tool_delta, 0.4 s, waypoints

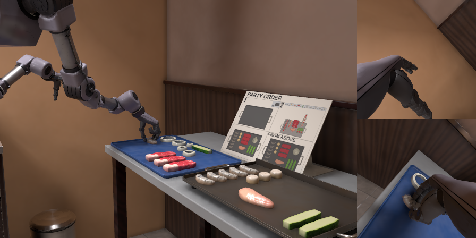R -139 385 1642, -1 100 0, 89 1 46, 27, tips 15 26 124, 22 68 126, 5 68 126, -11 40 66, -27 38 59. L -596 173 1765, -8 88 47, -18 45 -87, 96, tips 15 12 123, 26 -105 124, 5 -106 125, -16 -106 122, -40 -102 103. Base. Camera 1261, 0 17 98, 100 0 0

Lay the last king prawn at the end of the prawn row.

R500501507500500500479t500501500i500496500m500491500r500500500l500500500 L500500500
